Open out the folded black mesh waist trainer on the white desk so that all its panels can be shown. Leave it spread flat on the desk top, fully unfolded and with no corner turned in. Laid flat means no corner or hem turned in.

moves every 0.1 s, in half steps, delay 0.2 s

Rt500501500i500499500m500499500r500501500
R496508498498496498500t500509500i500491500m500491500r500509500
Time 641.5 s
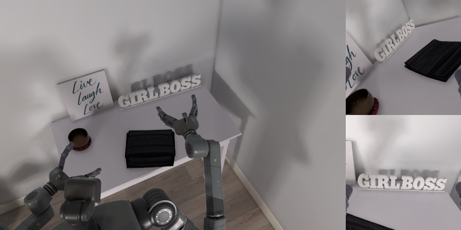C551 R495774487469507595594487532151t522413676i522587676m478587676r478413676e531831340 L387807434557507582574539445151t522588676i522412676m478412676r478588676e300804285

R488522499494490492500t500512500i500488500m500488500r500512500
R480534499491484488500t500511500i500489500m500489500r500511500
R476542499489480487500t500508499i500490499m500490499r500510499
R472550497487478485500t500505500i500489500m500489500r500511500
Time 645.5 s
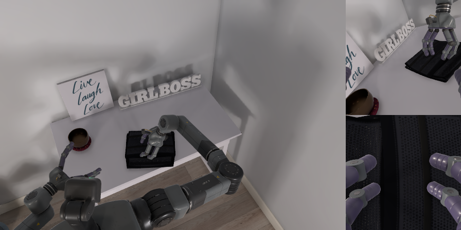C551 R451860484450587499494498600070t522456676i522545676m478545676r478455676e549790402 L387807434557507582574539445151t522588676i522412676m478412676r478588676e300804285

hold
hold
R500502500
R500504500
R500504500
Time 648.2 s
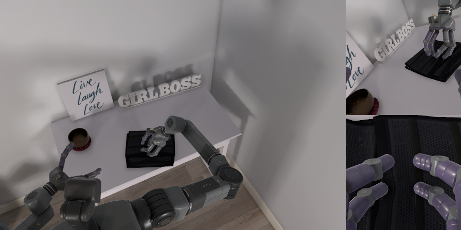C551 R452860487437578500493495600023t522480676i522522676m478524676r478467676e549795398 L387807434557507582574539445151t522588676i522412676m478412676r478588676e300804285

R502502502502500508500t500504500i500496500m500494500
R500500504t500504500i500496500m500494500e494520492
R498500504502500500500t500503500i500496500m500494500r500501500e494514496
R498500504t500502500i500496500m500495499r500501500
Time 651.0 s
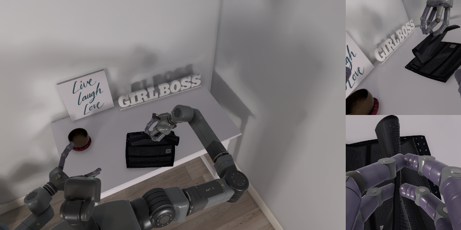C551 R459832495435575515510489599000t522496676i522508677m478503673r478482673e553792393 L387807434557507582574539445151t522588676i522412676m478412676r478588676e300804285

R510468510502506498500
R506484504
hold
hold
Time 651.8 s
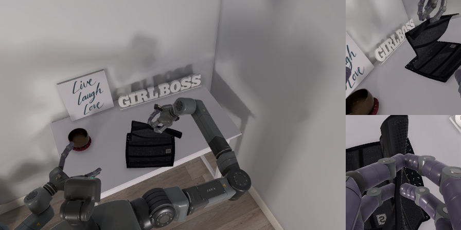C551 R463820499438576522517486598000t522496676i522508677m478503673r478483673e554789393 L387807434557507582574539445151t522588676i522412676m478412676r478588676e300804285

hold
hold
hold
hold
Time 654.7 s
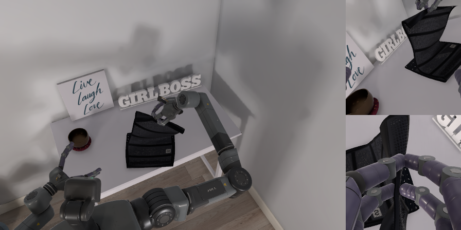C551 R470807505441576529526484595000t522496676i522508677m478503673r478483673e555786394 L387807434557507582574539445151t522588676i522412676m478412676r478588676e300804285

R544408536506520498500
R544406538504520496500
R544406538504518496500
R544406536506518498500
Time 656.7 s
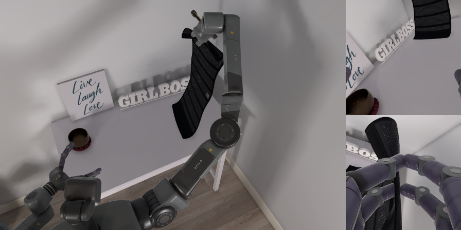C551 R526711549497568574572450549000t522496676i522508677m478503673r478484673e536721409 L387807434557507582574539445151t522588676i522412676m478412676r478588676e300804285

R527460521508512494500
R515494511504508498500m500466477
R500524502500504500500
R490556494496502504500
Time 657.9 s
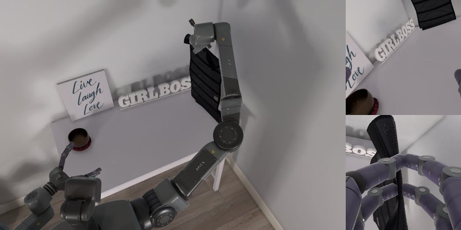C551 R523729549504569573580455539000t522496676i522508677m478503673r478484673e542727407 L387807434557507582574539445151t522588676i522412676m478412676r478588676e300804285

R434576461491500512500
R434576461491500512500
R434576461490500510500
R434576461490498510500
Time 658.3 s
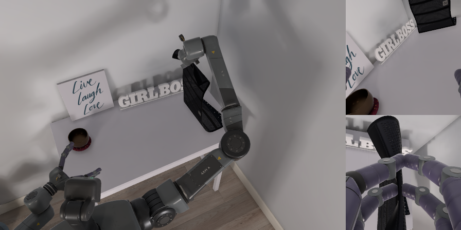C551 R509747541498573568584464541000t522496676i522508677m478503673r478484673e548737405 L387807434557507582574539445151t522588676i522412676m478412676r478588676e300804285

R434576461493498512500
R434576461493500512500
R434576461491500512500
R434576461490500510500
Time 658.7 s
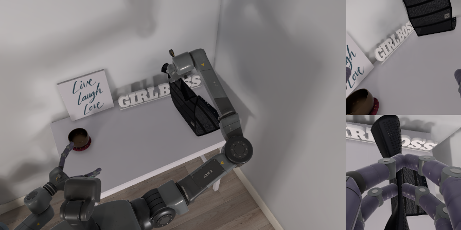C551 R494764533491576564586473543000t522496676i522508677m478503673r478484673e552747404 L387807434557507582574539445151t522588676i522412676m478412676r478588676e300804285

R434576461492500510500
R434576461493500512500
R434576461493500512500
R434576461493500512500
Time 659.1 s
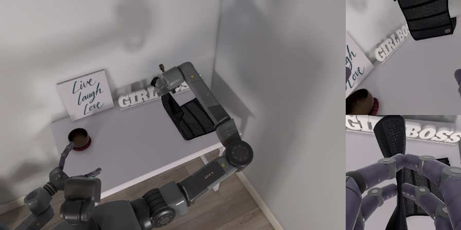C551 R479781524486579560588483544000t522496676i522508677m478503673r478484673e553753404 L387807434557507582574539445151t522588676i522412676m478412676r478588676e300804285

R434576461493500512500
R434574463493500512500
R434576461493498512500e490488510
R434576461493498512500e491488512
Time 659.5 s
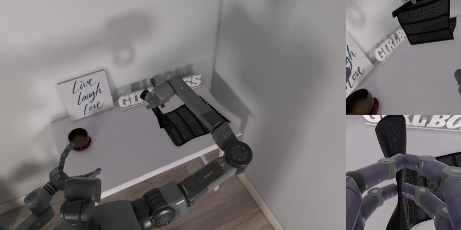C551 R464798516479580556590493544000t522496676i522508677m478503673r478484673e553755404 L387807434557507582574539445151t522588676i522412676m478412676r478588676e300804285

R436576461493500512500e483480519
R436576463493500512500e477468523
R434576461493500512500e469466530
R434574463493500512500e467466532
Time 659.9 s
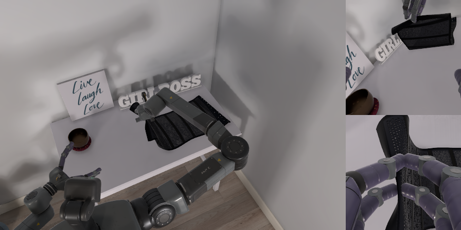C551 R450815507472581551590503544000t522496676i522508677m478503673r478484673e550750407 L387807434557507582574539445151t522588676i522412676m478412676r478588676e300804285

R434576463493500512500e458468538
R434576461493498512500e450472542
R434574461493498512500e446482545
R436572463494500510500e446490545
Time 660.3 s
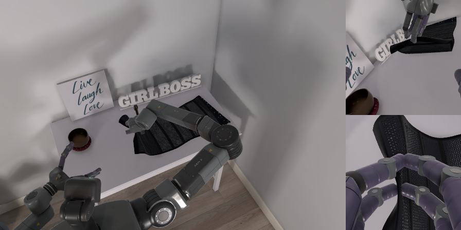C551 R435832499466581547589513543000t522496676i522508677m478503673r478484673e542742415 L387807434557507582574539445151t522588676i522412676m478412676r478588676e300805285

R438570465494500510500e442496545
R442562469496500510500
R451550474496500508500e444494535
R463536480e447484527
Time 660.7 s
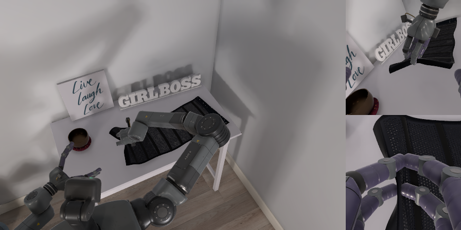C551 R421848491460581543588522542000t522496676i522508677m478503673r478483673e529738425 L387807434557507582574539445151t522588676i522412676m478412676r478588676e300804285

R473524485e459492520
R484514491e479500511
R492508494
R496502498
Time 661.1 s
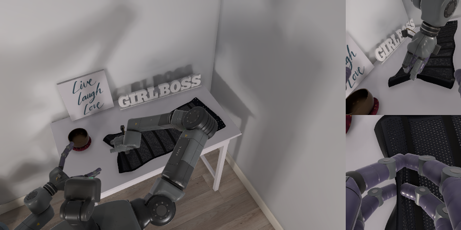C551 R412857486457580541587525542000t522496676i522508677m478503673r478484673e517737432 L386807434557507582574539445151t522588676i522412676m478412676r478588676e300804285

hold
hold
Rm500467477
Rt500520487i500468480m500477486r500525489
Rt500500496i500492493m500499497r500509498
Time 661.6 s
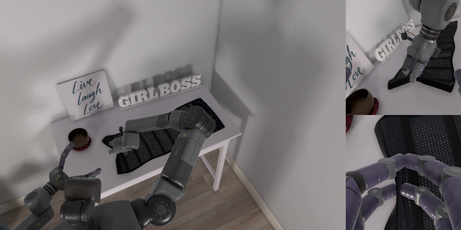C551 R411858485457580541587525542000t522496676i522508677m478503673r478484673e516737432 L387807434557507582574539445151t522588676i522412676m478412676r478588676e300804285

Rt500486499i500510498m500515502r500497502
Rt500485500i500513500m500517502r500495503
Rm500517502r500493503
R500500500m500508501r500496501
Rm500502500r500499500
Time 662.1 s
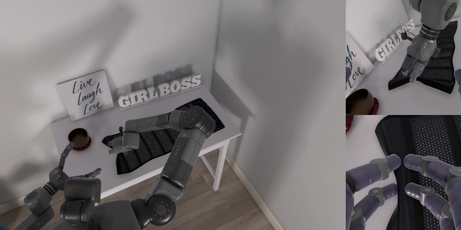C551 R411858485457580541587526542010t522485675i522513675m478514675r478482675e516737432 L386807434557507582574539445151t522588676i522412676m478412676r478588676e300804285

R500496500t500495500i500506500m500503500r500496500
R500482500t500491500i500510500m500507500r500492500
R502464500
R508446498500498500500
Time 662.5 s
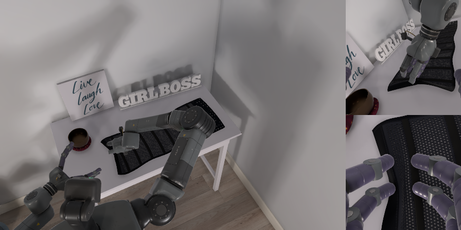C551 R410858486457580541587526542023t522478676i522521676m478523676r478478676e516737432 L387807434557507582574539445151t522588676i522412676m478412676r478588676e300804285

R518432497500498498500t500497500i500504500m500504500r500496500
R528422499500496494500t500489500i500511500m500511500r500489500
R536418496500494492500t500488500i500512500m500513500r500488500
R544416496500494492500i500510500m500510500
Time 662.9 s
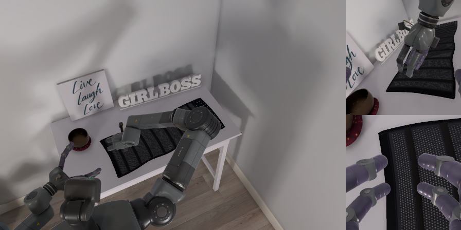C551 R412847485457580541587525542040t522470676i522530676m478530676r478470676e522733428 L386807434557507582574539445151t522588676i522412676m478412676r478588676e300804285

R548416494498492492500
R546416494498492490500e568538453
R546416496500492490500e556540457
R542424498500494492500
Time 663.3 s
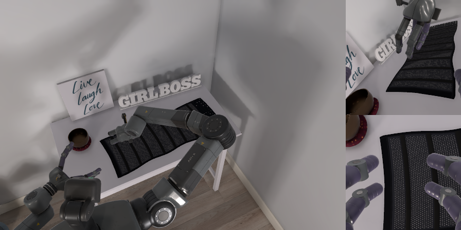C551 R422829484459583539586520547063t522458676i522541676m478541676r478459676e537734416 L386807434557507582574539445151t522588676i522412676m478412676r478588676e300804285

R536436496498494492500
R526454497
R516470499500498496500
R508488500
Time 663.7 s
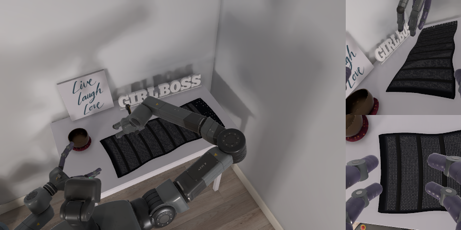C551 R431812483462585537584516551064t522458676i522542676m478542676r478458676e548742408 L387807434557507582574539445151t522588676i522412676m478412676r478588676e300804285

R502496500500500498500
hold
hold
hold
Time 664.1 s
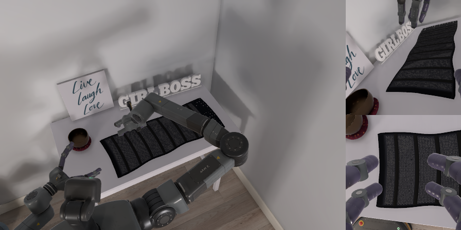C551 R433808483463585536584514552064t522458676i522542676m478542676r478458676e549744407 L387807434557507582574539445151t522588676i522412676m478412676r478588676e300804285

hold
hold
hold
R500500500
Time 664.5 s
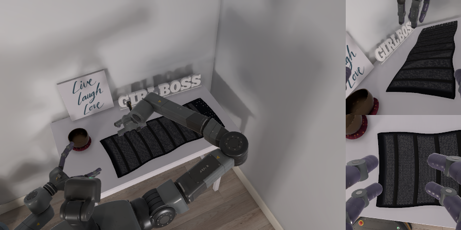C551 R433808483463586536584514552064t522458676i522542676m478542676r478458676e549744407 L387807434557507582574539445151t522588676i522412676m478412676r478588676e300804285

hold
hold
hold
hold
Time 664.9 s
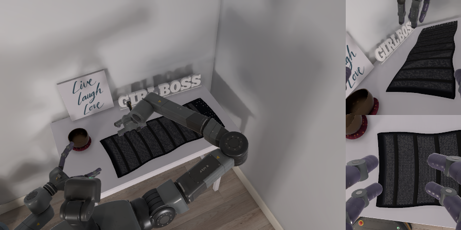C551 R433809483463586536584514552064t522458676i522542676m478542676r478458676e549744407 L387807434557507582574539445151t522588676i522412676m478412676r478588676e300804285

done
